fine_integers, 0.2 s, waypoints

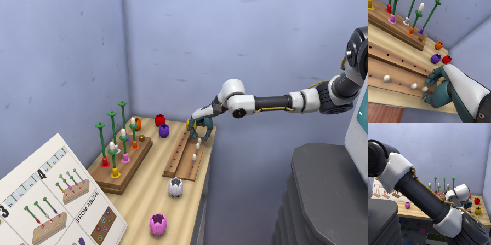R 398 -450 49, 0 0 -100, 96 -27 0, 26, tips 15 26 124, 23 67 125, 6 67 125, -10 40 66, -21 39 59. Base. Camera 292 452 597, 16 -86 -48, -98 -20 3
39834,-45003,4913,-24987,-19023,-56,2613,1475,2624,12408,2345,6738,12528,594,6737,12529,-980,3997,6562,-2144,3909,5947,0,0,0

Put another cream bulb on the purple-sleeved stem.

39984,-45011,3641,-24998,-19038,48,1952,1474,2968,12408,2344,6296,12526,594,6249,12527,-984,3988,6562,-2122,3912,5952,1,-4,1
